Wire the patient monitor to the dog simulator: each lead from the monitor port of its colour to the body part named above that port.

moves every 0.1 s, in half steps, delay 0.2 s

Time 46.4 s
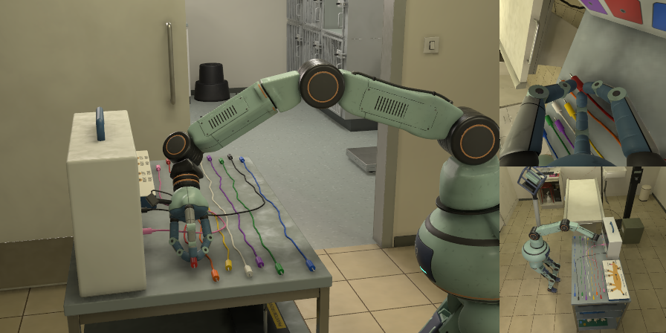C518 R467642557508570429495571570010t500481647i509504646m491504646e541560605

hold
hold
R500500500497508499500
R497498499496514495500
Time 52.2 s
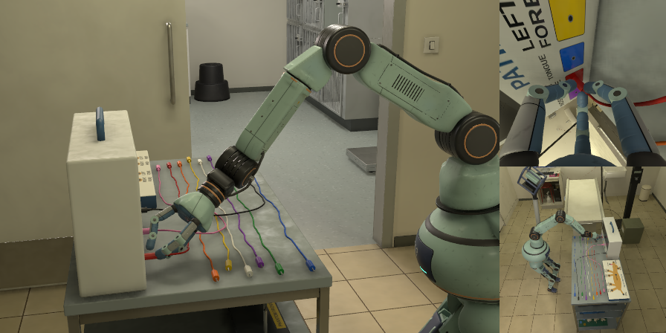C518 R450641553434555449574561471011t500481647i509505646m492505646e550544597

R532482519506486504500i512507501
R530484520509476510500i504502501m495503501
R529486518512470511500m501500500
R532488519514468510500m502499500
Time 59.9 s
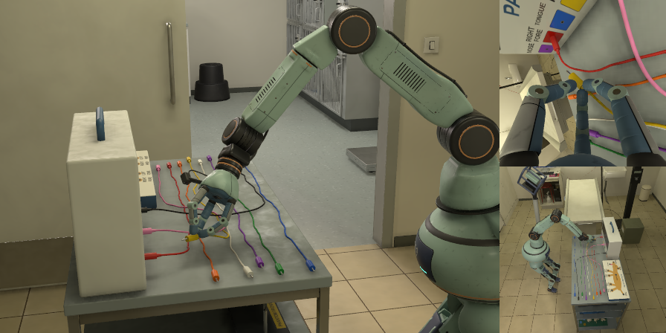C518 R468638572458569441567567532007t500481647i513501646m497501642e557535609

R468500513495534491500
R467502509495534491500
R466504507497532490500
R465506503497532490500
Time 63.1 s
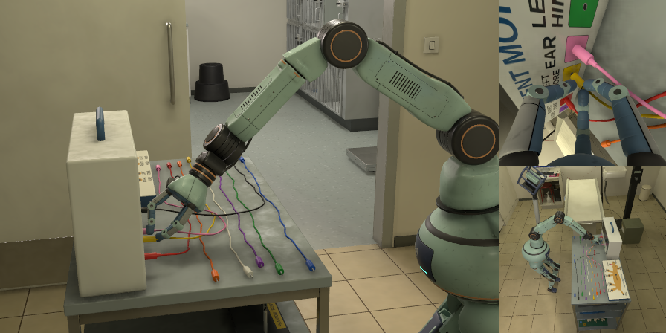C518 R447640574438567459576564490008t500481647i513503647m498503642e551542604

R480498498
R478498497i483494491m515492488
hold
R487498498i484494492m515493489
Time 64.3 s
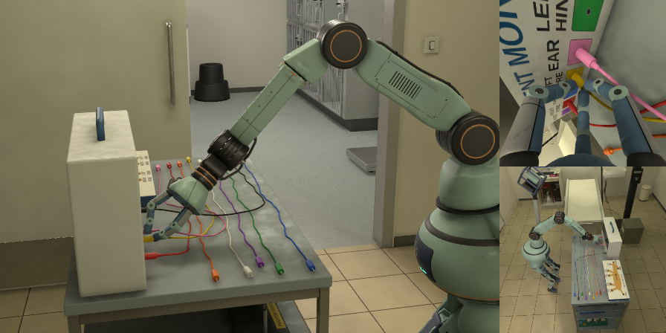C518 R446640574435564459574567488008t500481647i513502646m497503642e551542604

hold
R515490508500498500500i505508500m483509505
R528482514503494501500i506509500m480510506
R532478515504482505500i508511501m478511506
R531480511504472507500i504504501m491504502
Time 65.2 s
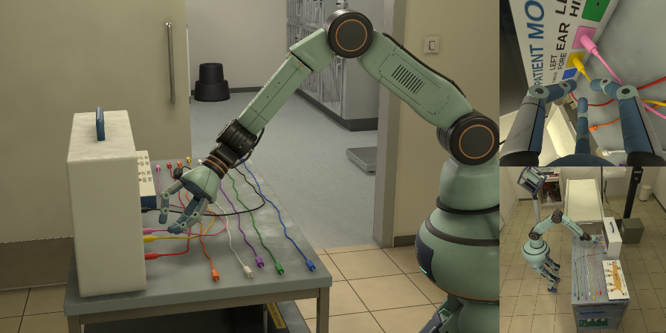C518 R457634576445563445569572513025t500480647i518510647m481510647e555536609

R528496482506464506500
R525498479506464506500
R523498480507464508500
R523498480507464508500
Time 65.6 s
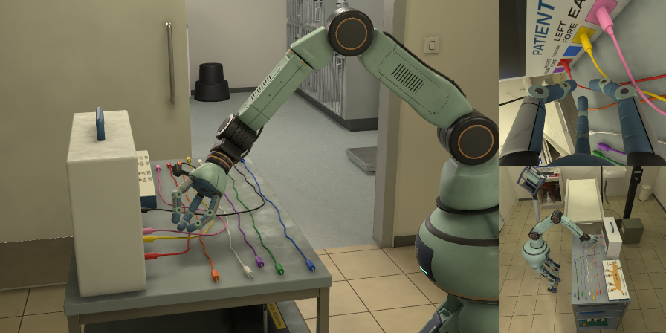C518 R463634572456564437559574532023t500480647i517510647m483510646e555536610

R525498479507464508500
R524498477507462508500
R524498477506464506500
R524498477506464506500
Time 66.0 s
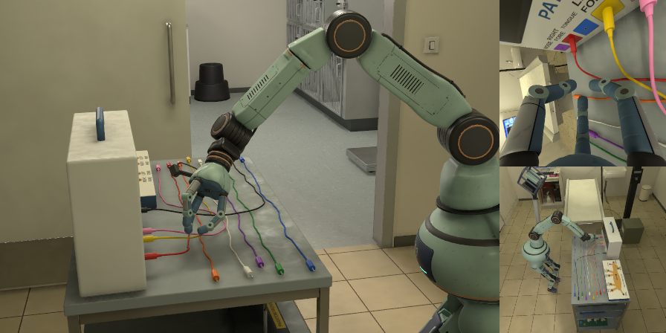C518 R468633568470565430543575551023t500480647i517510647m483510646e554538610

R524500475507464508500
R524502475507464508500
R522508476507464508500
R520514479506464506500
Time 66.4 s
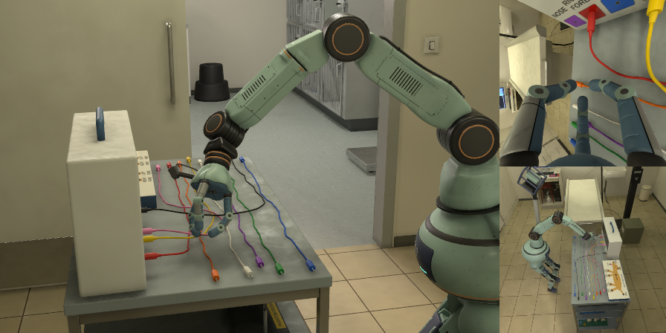C518 R474633562486568428523573564023t500480647i517510647m483510646e553539608

R515524480506466506500
R509530482506470506500
R506532487504478505500
R501530491501488504500
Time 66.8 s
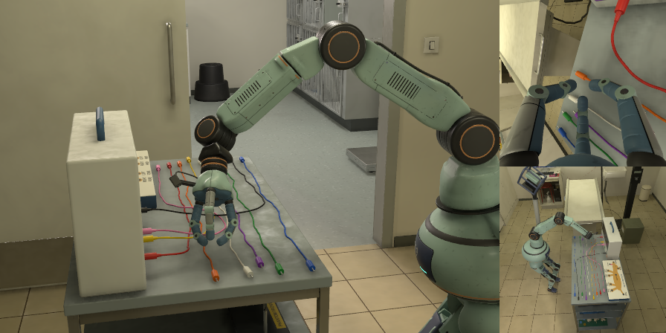C518 R478639558502572430499570572023t500480647i517510647m483510646e549545606

R501518496
hold
R500500500
hold
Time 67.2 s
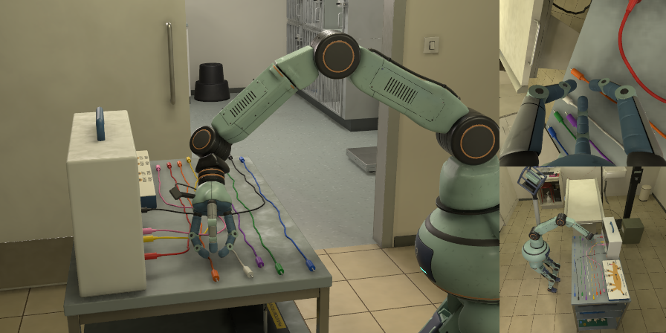C518 R478642557503572430496570572023t500480647i517510647m483510646e547548605

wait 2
R501508485
R500516468
R501522464
R501524470
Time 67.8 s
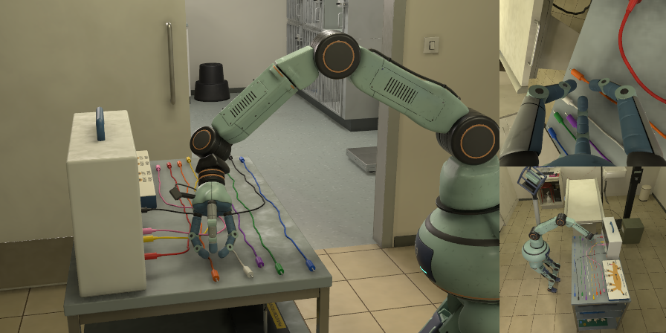C518 R478644555503572430496570571023t500480647i517510647m483510646e546549603

R501524479
R500520487
R501512496500500500500
Rm500502501
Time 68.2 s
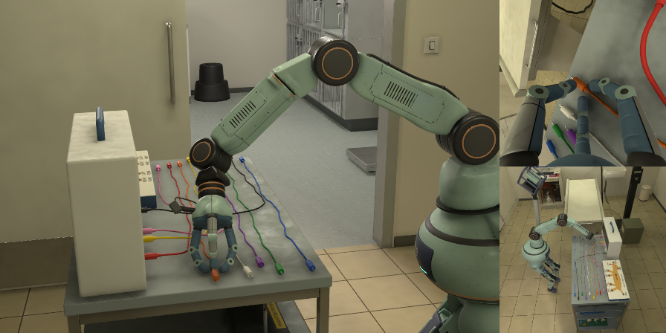C518 R478648549503572430496570572022t500480647i516508646m483509646e545552601

R499506498i501504502m499503502
Rm499504502
Ri490497500m511496500
Ri483494494m517494495
Ri482495493m519495493
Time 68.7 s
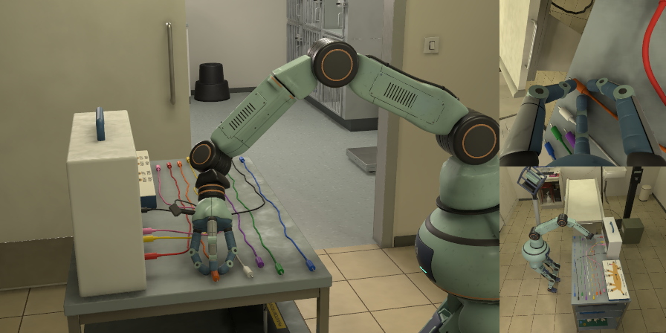C518 R478649549503572430496570572018t500480647i515506646m485506646e545552601

Ri486497494m521494488
Ri487498494m523495485
hold
Ri485498493m520497487
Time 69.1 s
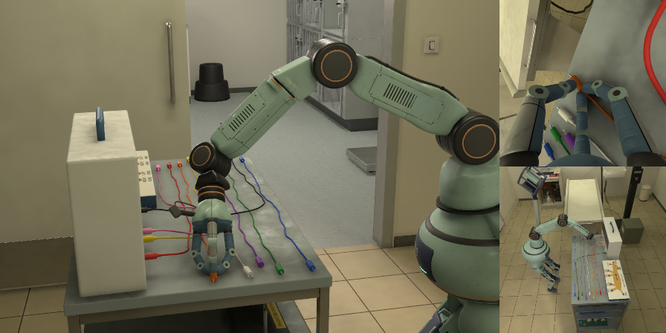C518 R478649548503572430496570572008t500481647i510502646m493502644e545552600

hold
hold
hold
R501484502500502500500
R499468504499508498500
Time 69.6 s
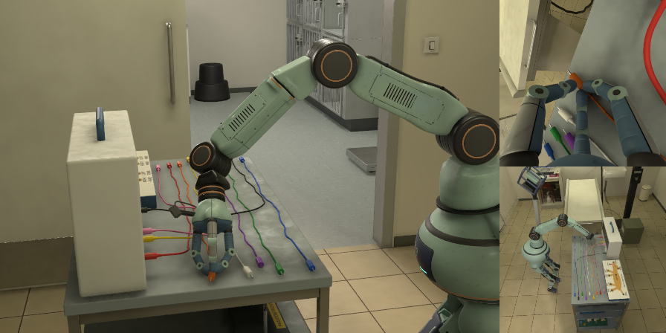C518 R478649548503572430496570572007t500481647i511502646m496500643e545552600

R501456508499516496500
R502456508501522496500
R502472506501516497500
R501492502
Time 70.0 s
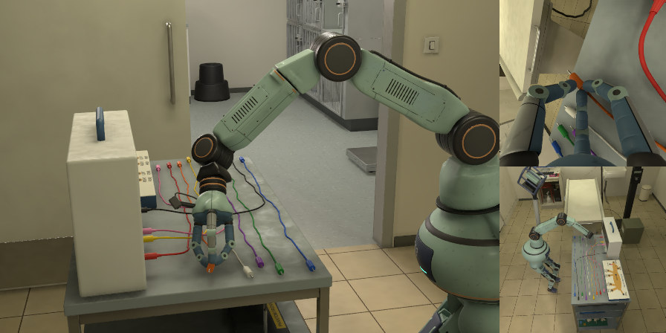C518 R478642550498571430504570571007t500481647i511502646m496501643e549545602

hold
hold
R500480500500506500500
R499460504499512498500
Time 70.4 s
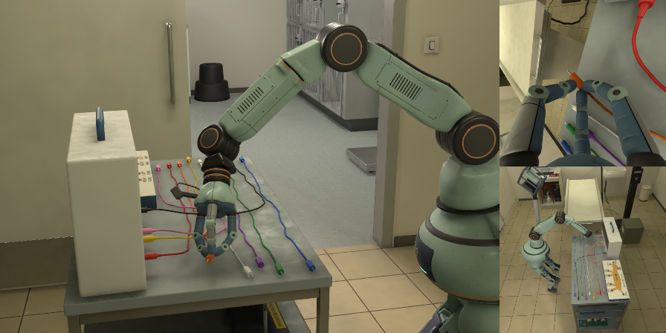C518 R478640550496572430508570571007t500481647i511502646m496501643e550543602

R499438515499518498500
R493426530499524496500
R483428552499528496500
R474440569498530494500
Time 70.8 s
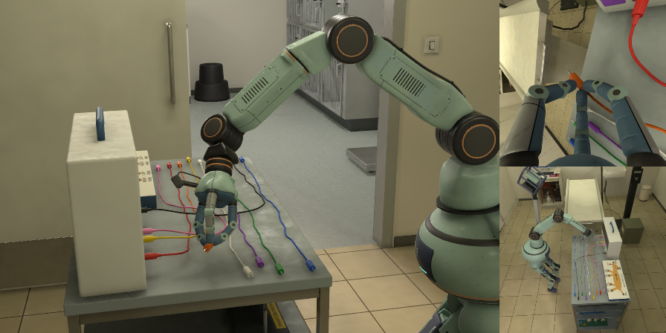C518 R478630552489571431516570570007t500481647i511502646m496501643e557535604

R470456581498532494500
R466468589499532496500
R465480592501532496500
R465488592500534494500
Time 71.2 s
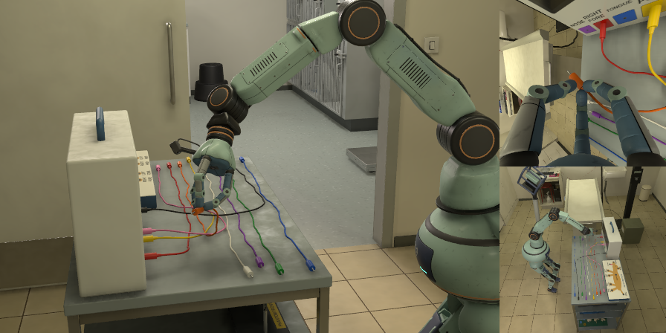C518 R472618568476571434534570563007t500481647i511502646m496501643e562529610

R465496592498534494500
R465500593499534496500
R465504593501534496500
R465508593500534494500
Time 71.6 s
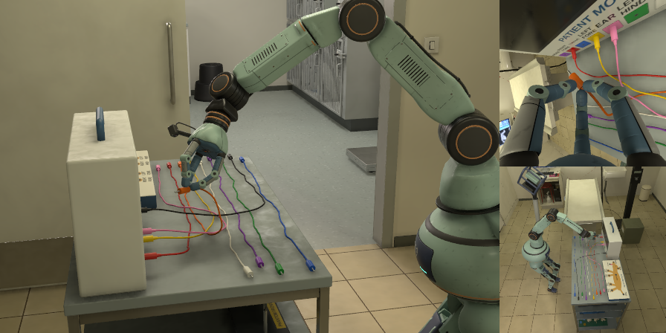C518 R464616589463572441552569551007t500481647i511502646m496501643e562529617

R464520590498534494500
R465534587499534496500
R470548581501534496500
R471558573501532496500
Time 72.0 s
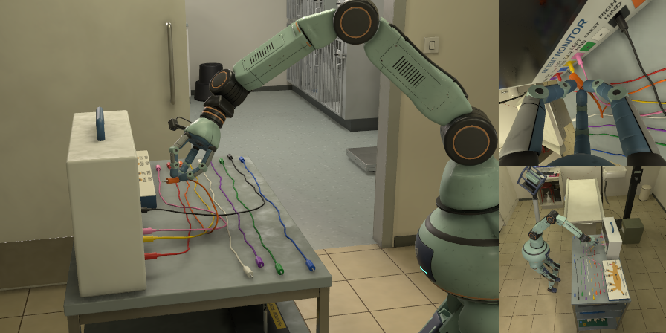C518 R456619610452573451566567535007t500481647i511502646m496501643e560533623

R473564566501532496500
R473566559501530496500
R468554542499524498500
R463544523499518498500
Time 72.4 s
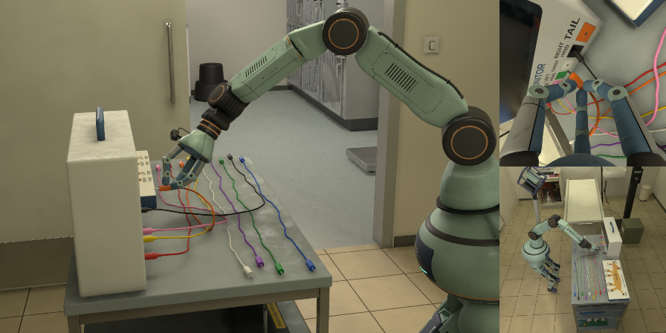C518 R449633627444575465575564515007t500481647i511502646m496501643e554540627

R464530506502512499500
R468520498502506499500
R480510498
hold
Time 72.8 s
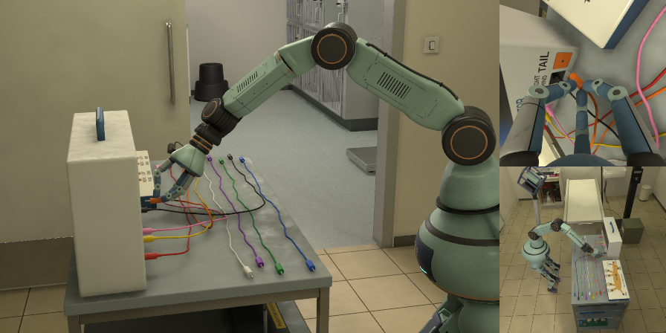C518 R442640630442575470577563508007t500481647i511502646m496501643e549548628

hold
hold
hold
R495498497502498499500
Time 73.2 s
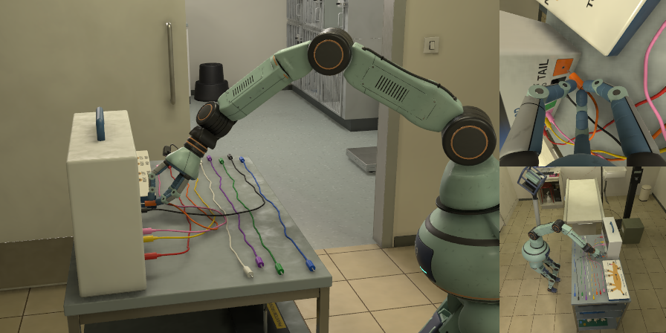C518 R440641630441575470577563508007t500481647i511502646m496501643e548549628

R493498498503496497500
R491498497504494494500
R491496497505494496500
R491496497504496499500
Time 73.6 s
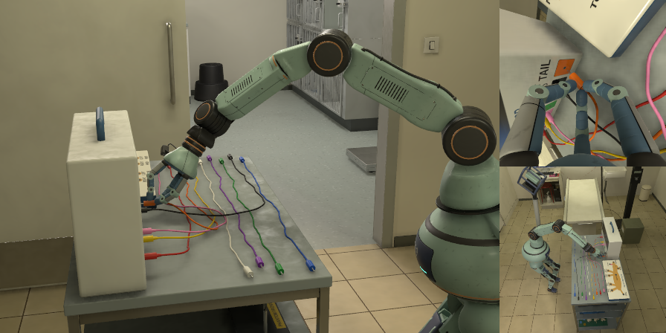C518 R439641630444577470578561512007t500481647i511502646m496501643e547551628

R491500497
R489500497
R487500498
R489498499494506506500
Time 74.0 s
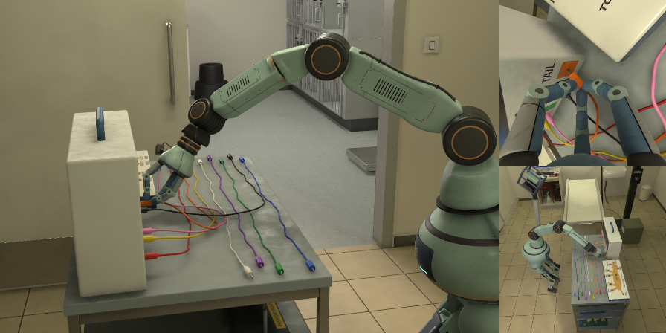C518 R437640629445578471579560514007t500481647i511502646m496501643e546553627

R491498499490512514500
R493500498489514518500
R491502499489512516500
R490500501493508511500
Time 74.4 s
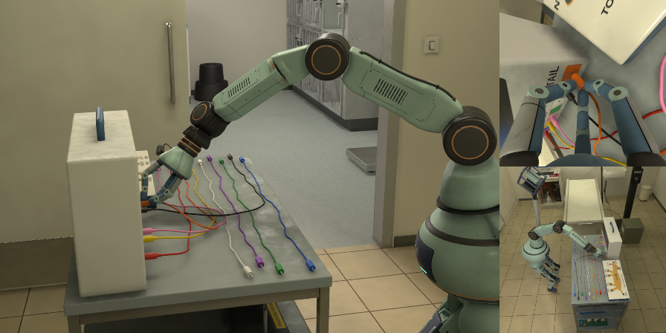C518 R436640629437572470574567505008t500481647i511504647m496503643e547552628

R485498501m517495488
R480498498i483495491
R478498497i483494491m517492488
hold
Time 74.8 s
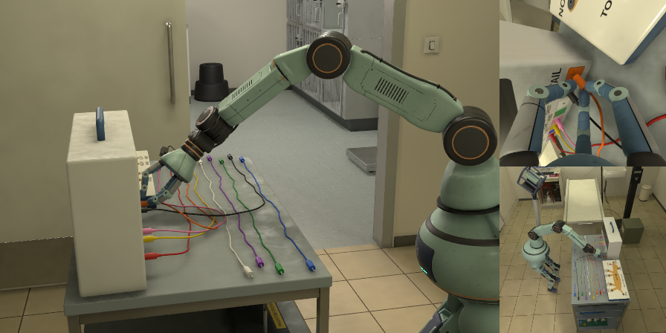C518 R434639629433568470571570501011t500481647i512507647m496506643e547552628

R485502499
R489498499
hold
R498502501
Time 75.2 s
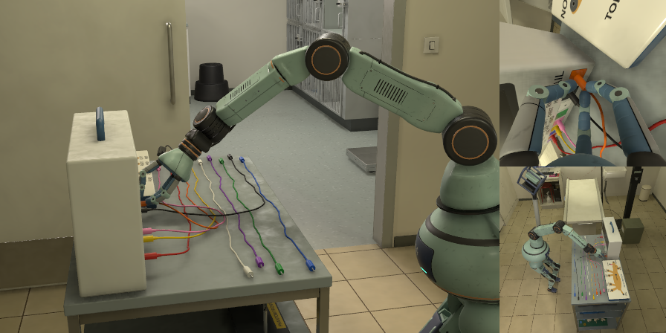C518 R433639629434568470572570501011t500481647i512507647m496507643e546552628

R507504502
R506504500
hold
Ri483497492m517495489
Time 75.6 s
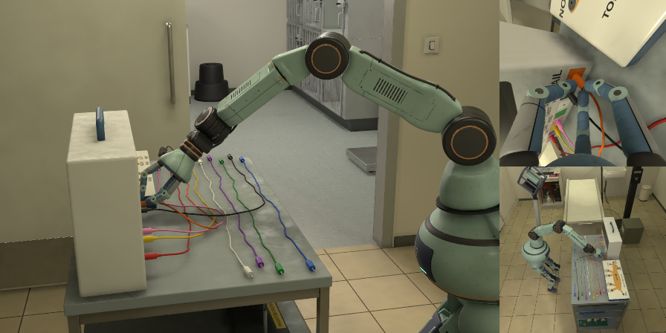C518 R434640629433568470571570501008t500481647i512503647m496502643e547551628

hold
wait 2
R517488507i501505499m497504500
R535476512501494502500i506508499m483510504
R554466505501482504500i508510500m480511504
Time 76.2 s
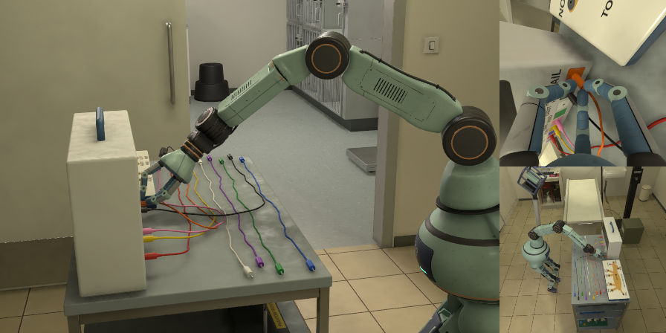C518 R435640629433568470571570501008t500481647i511503646m496503643e548550628

R567468493503472503500i507505501m487506504
R568478471503466503500i502501501m497501501
R565488453503464503500
R562494444505462503500
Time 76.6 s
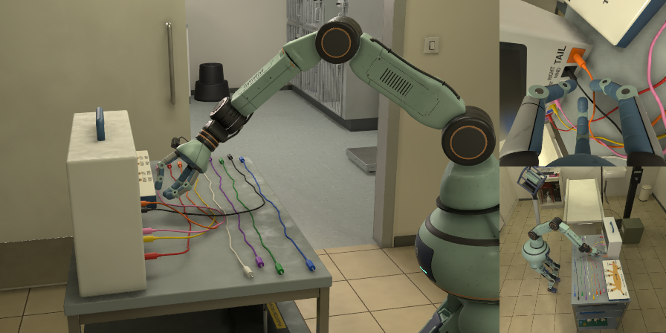C518 R449633627437567460567572515026t500481647i518511646m481511647e554541629

R557496441505462503500
R557498441503462503500i500499500m501499500
R555498444503462503500
R553498445503462503500
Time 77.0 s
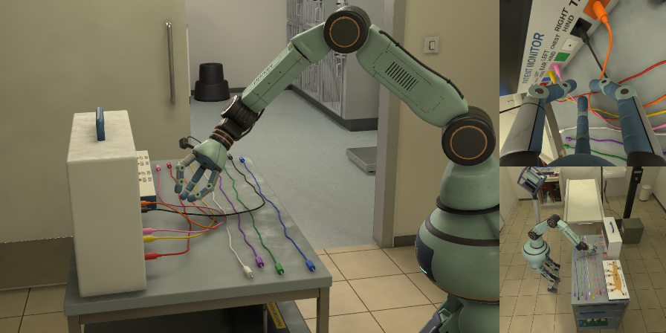C518 R462632614448567446558573535024t500480647i517510647m483510647e558536627

R553500445503462503500
R553500445503462503500
R553500445503464503500
R553500445505464503500
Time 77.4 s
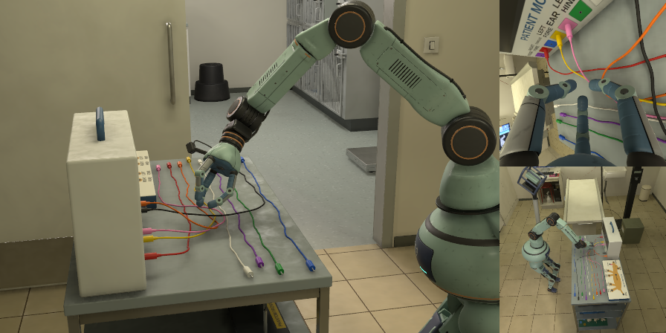C518 R474632602463567436544573552023t500480647i517510647m483509647e560533624

R553500445505462503500
R553500443503462503500
R555502442503464503500
R558504439503462503500
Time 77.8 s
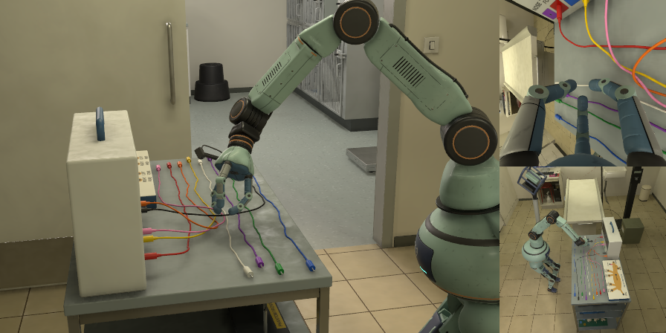C518 R486632589480569431525572564023t500480647i517510647m483509647e562530619

R556508440503464503500
R548522446503466503500
R538538454503468503500
R521544468503480501500
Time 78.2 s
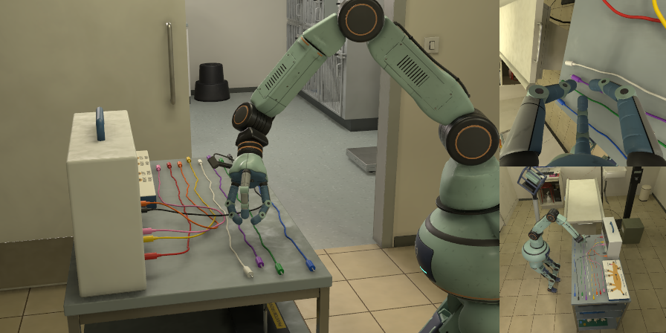C518 R499635576497571429505571571023t500480647i517510647m483509647e562529614

R507538483503490501500
R502522493
hold
hold
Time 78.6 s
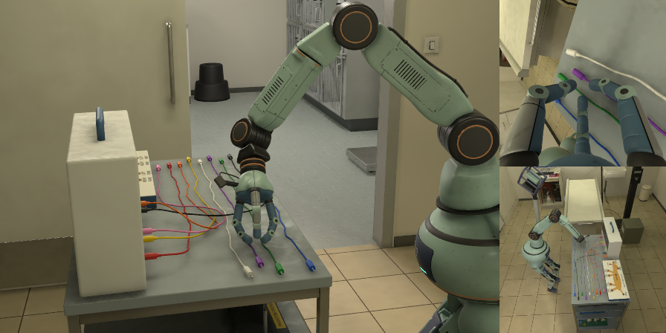C518 R502642571503572431496569572023t500480647i517510647m483509647e558533612

hold
hold
R499510485
R501518470
R501522464
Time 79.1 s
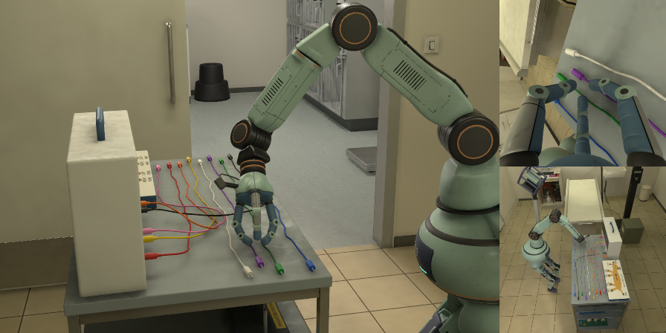C518 R502644569503572431497569572023t500480647i517510647m483509647e557534611

R501524470
R501524479
R501520489
R501512496
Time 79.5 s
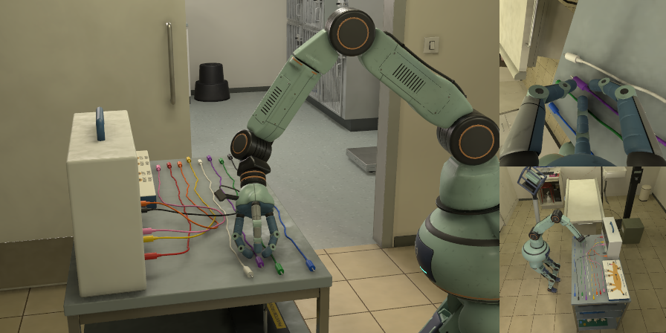C518 R502648564503572431497569572023t500480647i517509647m483509647e555537608

Rm499503501
Ri501504501
Ri501505502m499505502
Ri489497500m511497500
Ri483494495m517494495
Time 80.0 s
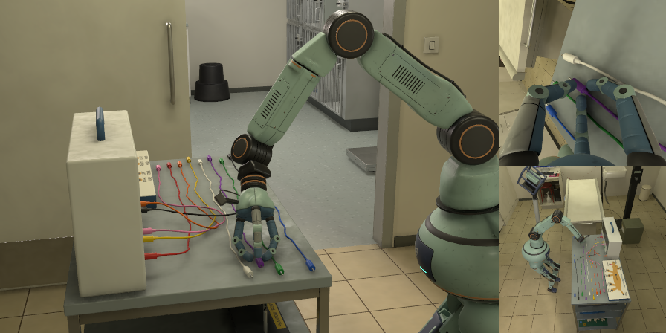C518 R502649563503572431496569572020t500480647i516506645m484506646e555537608

Ri485495495
Ri491500497m509499497
Rm508501497
Ri492502498
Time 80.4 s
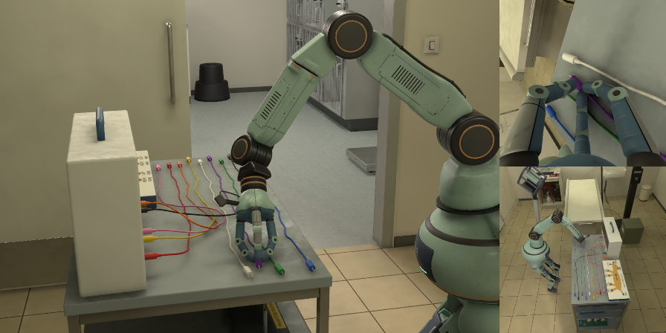C518 R502650563503572431497569572009t500480647i509502645m491502645e554537608

Rm507501497
hold
hold
hold
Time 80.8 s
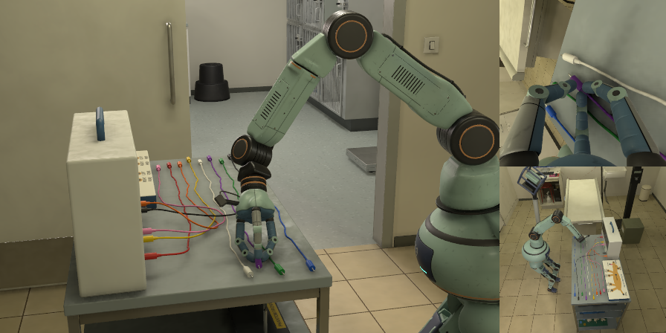C518 R502650563503572431497569572009t500481647i509503646m491503646e554537608

R499486503497502499500
R499468504497506497500
R501456508496514493500
R501456508495520491500
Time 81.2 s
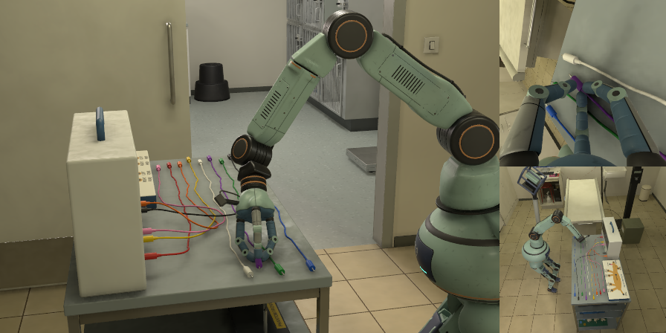C518 R502647563503571430498570571010t500481647i509504646m491504646e556535608

R499472504496514493500
hold
hold
hold
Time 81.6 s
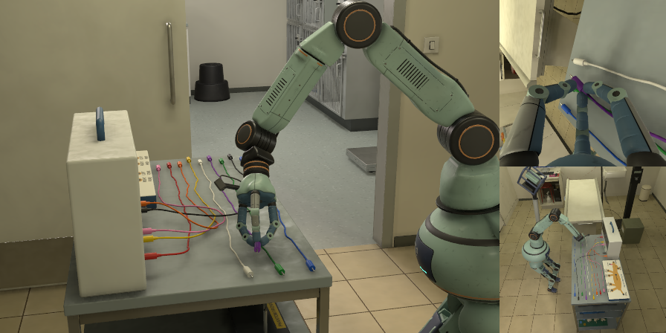C518 R502640565499569428509572569010t500481647i509504646m491504646e559532609

hold
R492498496497506499500
R485496492496512495500
R477496489493520492500
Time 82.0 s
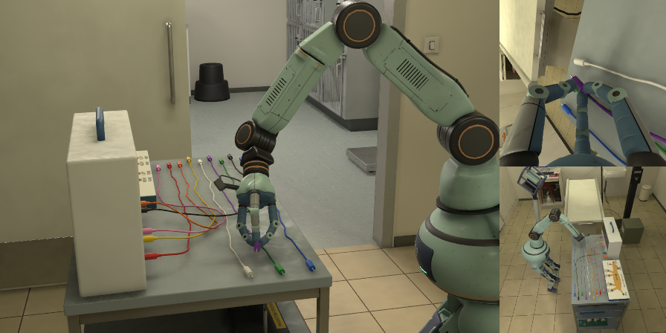C518 R501640564499569427509572568010t500481647i509504646m491504646e559532609

R472496484492526488500
R468496481491530486500
R468496481489532487500
R468494481489532487500
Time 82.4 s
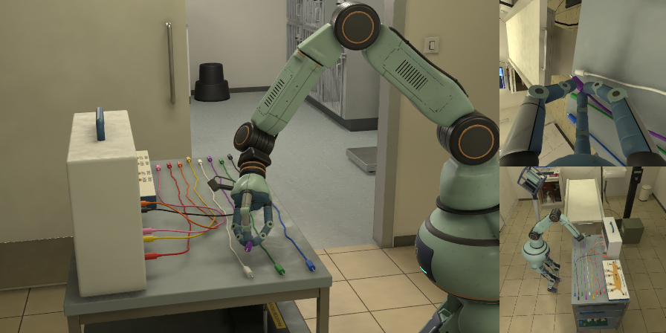C518 R496639561492565425526574562010t500481647i509504646m491504646e558533609

R469496483491530486500
R469496483491532486500
R471496482489532487500
R471498482490532489500
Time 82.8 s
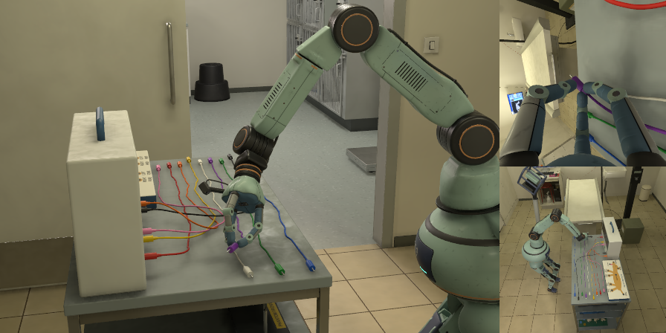C518 R488638557480561423547575547010t500481647i509504646m491504646e557534607

R471500482492532488500
R471500482491532486500
R470500480489532487500
R471500482489532487500
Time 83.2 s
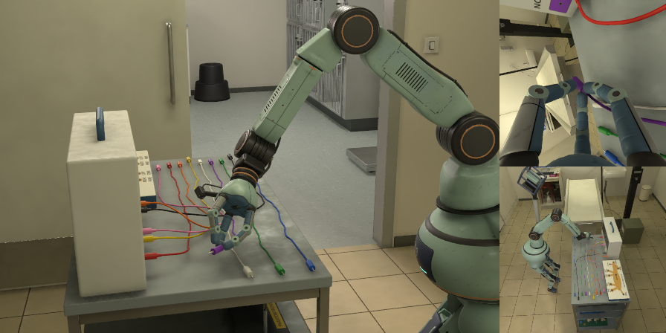C518 R482637553468558425563572529010t500481647i509504646m491504646e557535604

R471502482491530486500
R468502481491530486500
R468504481489532487500
R468504481489532487500
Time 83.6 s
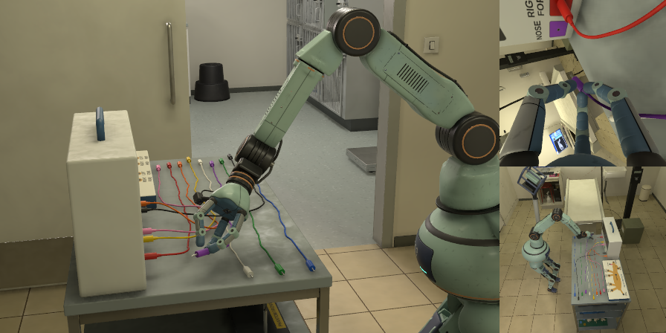C518 R475638550457557430575566507010t500481647i509504646m491504646e556536601

R465506484491532486500
R466508486492530488500
R467510488492526490500
R469510489496518493500
